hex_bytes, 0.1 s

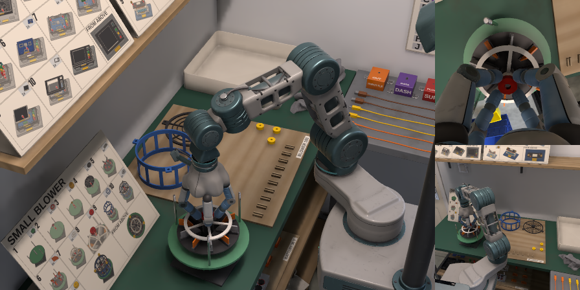R -50 1202 1174, 1 100 0, 100 -1 7, 30, tips 0 -24 157, 25 0 157, 0 25 158, -25 0 157. Base. Camera 2218, -1 64 77, 100 2 0

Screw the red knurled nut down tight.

7FF8058057FB8039EEDD18008008007E980080080080080080F800800800800800
